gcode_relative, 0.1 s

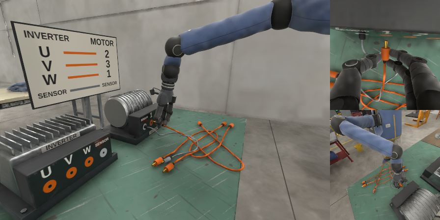R 910 -234 81, 17 6 -98, 30 -95 0, 12, tips 0 -19 176, 15 19 178, -15 13 178. Base. Camera 360 299 389, 67 -68 -30, -71 -70 1

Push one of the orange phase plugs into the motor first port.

G91 G1 X2.7 Y0.7 Z0.5 A-0.8 B2.3 C0.1 S0.0
